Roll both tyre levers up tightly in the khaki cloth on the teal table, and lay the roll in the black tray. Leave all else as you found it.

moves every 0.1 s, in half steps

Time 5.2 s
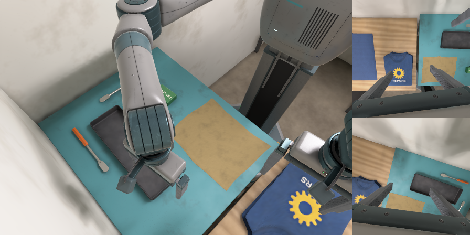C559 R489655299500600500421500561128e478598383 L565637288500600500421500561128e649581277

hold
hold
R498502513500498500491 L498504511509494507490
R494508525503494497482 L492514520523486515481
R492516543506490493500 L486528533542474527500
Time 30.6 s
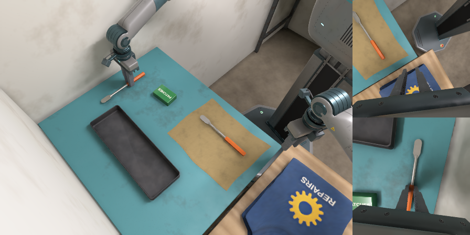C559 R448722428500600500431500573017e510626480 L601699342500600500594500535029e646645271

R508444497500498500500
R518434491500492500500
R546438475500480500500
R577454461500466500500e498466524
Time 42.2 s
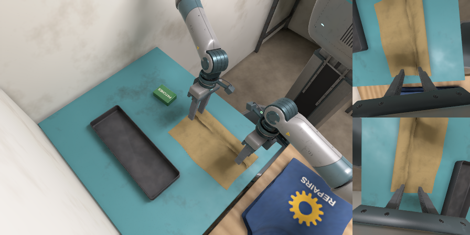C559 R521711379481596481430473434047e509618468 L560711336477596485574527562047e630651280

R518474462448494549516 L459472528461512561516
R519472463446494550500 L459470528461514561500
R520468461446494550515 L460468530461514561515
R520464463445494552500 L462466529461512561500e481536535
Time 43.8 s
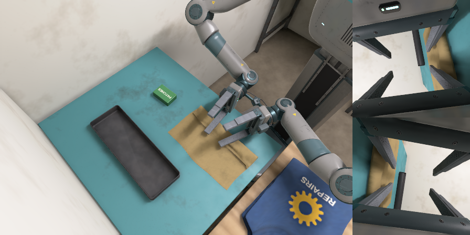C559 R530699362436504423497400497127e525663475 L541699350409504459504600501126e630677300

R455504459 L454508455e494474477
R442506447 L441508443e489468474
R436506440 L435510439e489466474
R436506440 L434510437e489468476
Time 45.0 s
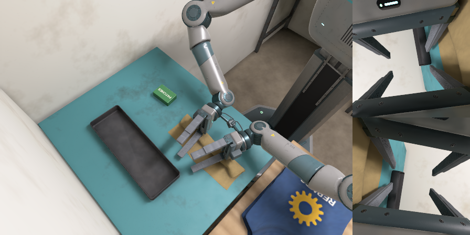C559 R503700337436506423496400495127e521655459 L514700325409507459506600503127e625664292

R514468514 L517468511
R542466538 L543466535
R568474558e499504539 L567472561e509514507
R586484577e505512547 L586484579e511528517
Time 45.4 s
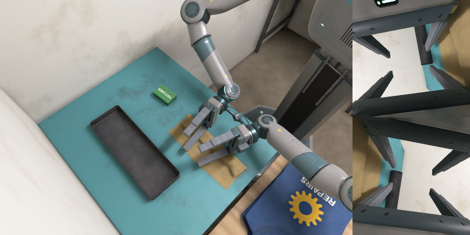C559 R511696344436505423497400496127e520655464 L522696331409505459505600502128e627664291

R589492580e508518546 L590492584e509536524
R580502573e513526542 L583504576e510540528
R566512559e514528533 L567512561e508538527
R542524538e515526518 L542522538
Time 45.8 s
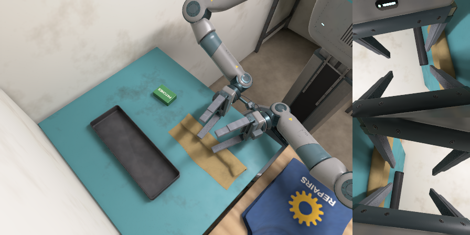C559 R524696356436505423497400496127e522658471 L535696344409505459505600502128e628670295

R521532518 L521530518
R505526502 L505526502
R495516493 L496518495
R480510482 L480508482
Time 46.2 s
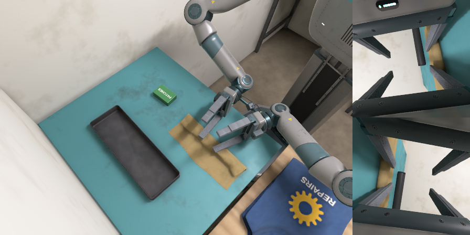C559 R524699357436504423498400497126e524661472 L536700344409504459504600501126e629673297

R464508466 L464508466
R449506453e491484469 L447506449e491474480
R439506444e489480464 L438506440e487468477
R436508440e489482459 L432506437e485466478
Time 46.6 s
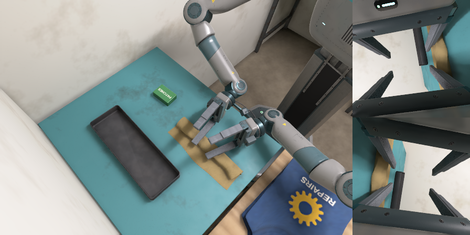C559 R516699349436505423497400496126e522658468 L527699336409504459504600501126e628669295

R434506441e494486460 L432506437e487470481
R436506442e496488459 L435508439e486472486
R436506442e498490458 L435508439
R440506447e500492460 L439510444
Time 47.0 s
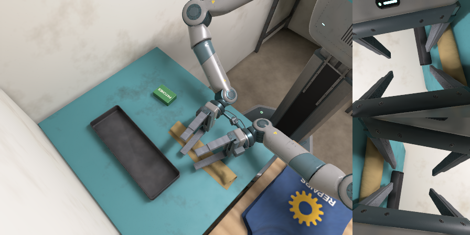C559 R505699339436505423497400496126e521656461 L515699326409505459505600502126e625664292

R447506453e501494463 L447510449
R462504467e501496474 L464506464
R479498482e500496483 L480498480
R492486495 L492488490
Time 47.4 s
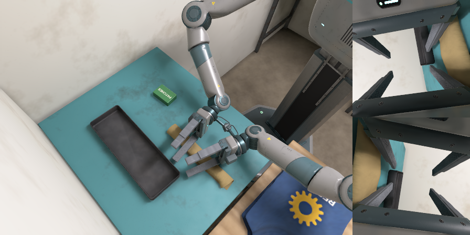C559 R499700333436506423496400496127e521654456 L509699320409506459506600503127e623661291

R497474499 L499476496
R500470500 L499472498
R503474501 L503474501
L503484501
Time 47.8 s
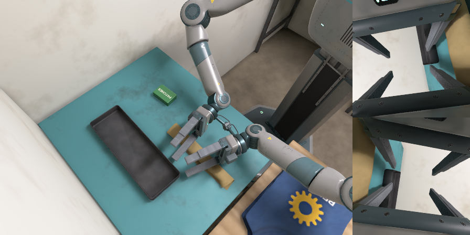C559 R498696333436505423497400496127e520652456 L509696320409505459505600502128e623660290

hold
hold
hold
hold
hold
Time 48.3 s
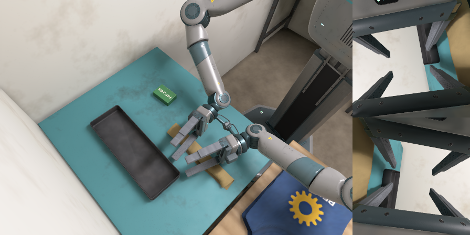C559 R498695333436505423497400496127e520652457 L509695320409505459505600502128e623659290

R499500509508500493500 L511502500507498491500
R498504518517502483495 L520506497514496480494
R495508532530504472500e470432517 L533510492523492464500e507464472
R497514544541504461492e463408516 L544512492532490452493e505450466
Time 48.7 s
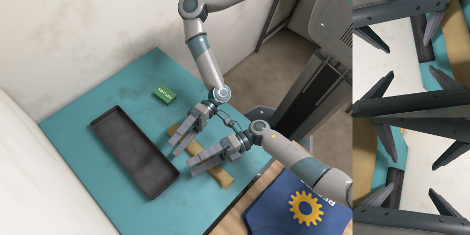C559 R497697336437521426486402485114e517647458 L512697319412521457518598511114e625657287

R497516550547504455500e459386511 L552514492535490445500e501440463
R499518556550504452493e463378505 L557518494538490441493e500438466
R502518557550504452500e470372494 L559518493538488441500e497438469
R502518559552504451492e477372485 L560516495538488441492e495438474
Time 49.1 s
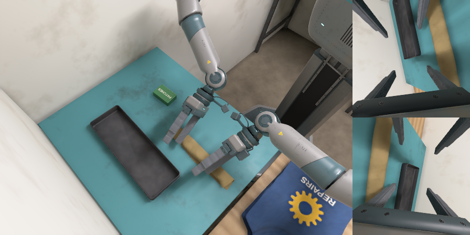C559 R497700345446557438461418459099e511627460 L522700317428558461547581534099e625647281

R503522561552506451500e487376475 L561522497538488441500e494444479
R503528561552506451494e493386464 L563528498538488441494e494450483
R503532561550506452500e499410462 L564534500538488441500
R503534561550506452493e501448463 L565534497538488441493
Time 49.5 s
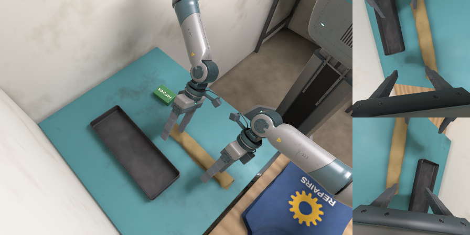C559 R497705356464585462440448440086e509608456 L532706317456586473568551553086e625638278

R506534562550506450500e505478460 L566536499538488441500
R509534560550506450494e507498455 L564534500539488443494
R511528553544506456500 L556528503535490449500
R512522545538504463500 L548522504529492457500
